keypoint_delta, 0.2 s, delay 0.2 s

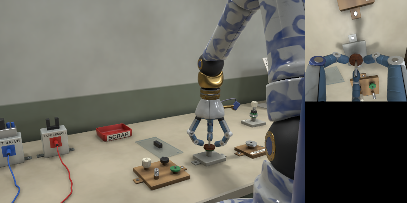R 168 326 792, 0 100 0, -24 0 -97, 39, tips 0 -27 132, 24 14 132, -24 14 132. Base. Camera 379, -1 23 97, 100 3 0

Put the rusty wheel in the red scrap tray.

R500510500499499495501499504t500503500i499499500m501499500 B500500500
